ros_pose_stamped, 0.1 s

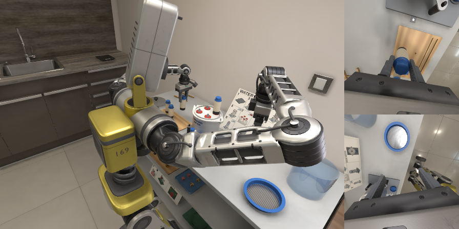R 398 -254 354, 0 0 -100, -87 -50 0, 88. L 521 349 180, 1 0 -100, -100 -7 -1, 39. Base. Camera -202 -550 767, 49 70 -53, 83 -56 3
right_pose: {position: {x: 0.3981, y: -0.2542, z: 0.3535}, orientation: {x: -0.865, y: 0.501, z: -0.001, w: 0.000}}
right_gripper: {position: 0.0877}
left_pose: {position: {x: 0.5209, y: 0.3490, z: 0.1796}, orientation: {x: -0.732, y: 0.681, z: -0.001, w: 0.002}}
left_gripper: {position: 0.0393}
base: {forward: 0.0000, left: 0.0000, turn_left: 0.000}

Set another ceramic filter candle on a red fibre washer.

right_pose: {position: {x: 0.3977, y: -0.2546, z: 0.3529}, orientation: {x: -0.865, y: 0.502, z: -0.001, w: 0.000}}
left_pose: {position: {x: 0.5220, y: 0.3346, z: 0.2202}, orientation: {x: -0.862, y: 0.506, z: -0.002, w: 0.000}}
left_gripper: {position: 0.0292}
base: {forward: -0.0001, left: 0.0000, turn_left: 0.000}
